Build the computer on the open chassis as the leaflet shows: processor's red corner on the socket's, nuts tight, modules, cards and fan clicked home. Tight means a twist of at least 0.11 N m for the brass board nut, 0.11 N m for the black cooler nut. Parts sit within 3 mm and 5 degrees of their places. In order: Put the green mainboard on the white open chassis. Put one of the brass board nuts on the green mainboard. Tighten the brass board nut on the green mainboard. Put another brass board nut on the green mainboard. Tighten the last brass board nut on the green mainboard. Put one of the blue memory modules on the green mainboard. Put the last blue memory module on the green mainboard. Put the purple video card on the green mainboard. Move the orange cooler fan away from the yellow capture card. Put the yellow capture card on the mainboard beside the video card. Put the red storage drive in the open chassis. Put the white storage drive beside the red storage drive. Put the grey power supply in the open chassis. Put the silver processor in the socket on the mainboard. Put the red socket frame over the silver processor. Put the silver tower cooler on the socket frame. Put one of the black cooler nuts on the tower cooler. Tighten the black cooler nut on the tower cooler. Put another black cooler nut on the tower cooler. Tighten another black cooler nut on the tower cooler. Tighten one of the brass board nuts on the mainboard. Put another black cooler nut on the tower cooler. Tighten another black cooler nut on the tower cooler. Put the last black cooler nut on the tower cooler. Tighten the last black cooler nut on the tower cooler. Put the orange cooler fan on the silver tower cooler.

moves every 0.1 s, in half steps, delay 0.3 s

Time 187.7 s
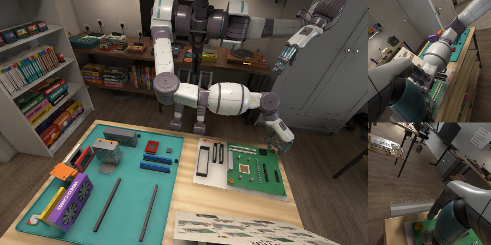C542 R624660381503600496566495425014t521534653i523582655m509554593e489608417 L624579437500600500575500567119t521512652i534373655m509371655e694564545

R500502503503482500500
R500500500502482499500
R500500500500482500500
R500500500500482500500
R503500500502480499500
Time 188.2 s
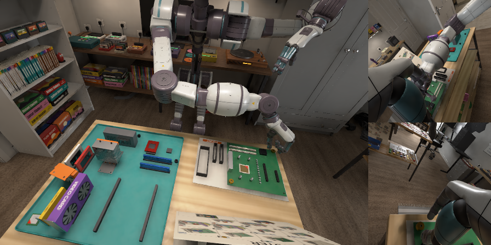C542 R624660382503600497578496438014t521534653i523582655m509554593e487605416 L624579437500600500575500567119t521512652i534373655m509371655e694564545

R503500500502480499500
R501500502500482500500
R501500502500482500500
R501500502502482499500e498488494
R501500502502482499500
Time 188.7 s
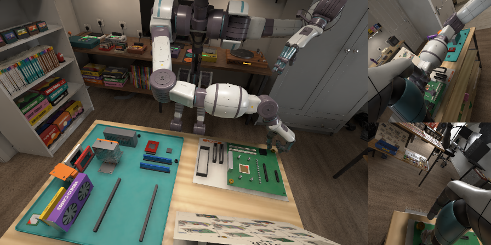C542 R625660382504600498588496452014t521534653i523582655m509554593e486603415 L624579437500600500575500567119t521512652i534373655m509371655e694564545

R500500500500482500500
R502498499500482500500
R503500500500482500500
R501500502502482499500
R501500502502482499500
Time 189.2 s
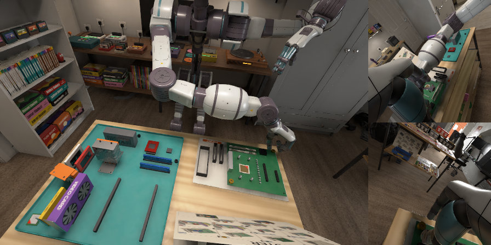C542 R625660382504600498595496468014t521534653i523582655m509554593e486601414 L624579437500600500575500567119t521512652i534373655m509371655e694564544

R500500500500482500500
R500502500500482500500
R502508499500484500500
R503518500500488500500e507504502
R500524500e504508505
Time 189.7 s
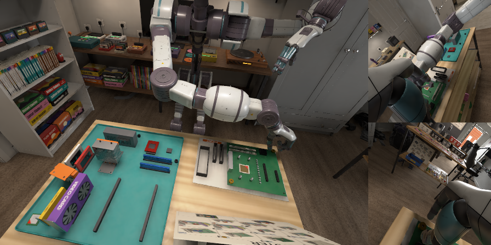C542 R625660382505600499599495485014t521534653i523582655m509554593e487601414 L624579437500600500575500567119t521512652i534373655m509371655e694564544

R500522500500496500500e504512505
R500514500502484499500e511510507
R498510501502476499500
R500504500500484500500
hold
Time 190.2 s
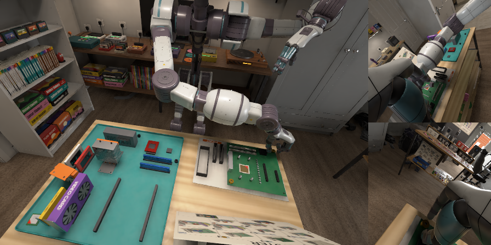C542 R626665383505600500600495494013t521535653i523582655m509554593e489603415 L624579437500600500575500567119t521512652i534373655m509371655e694564544

hold
Rt500500501i500498500
Rt500503500i500495500
Rt500505500i500494500
Rt500505500i500494500
Rt500505500i500499500
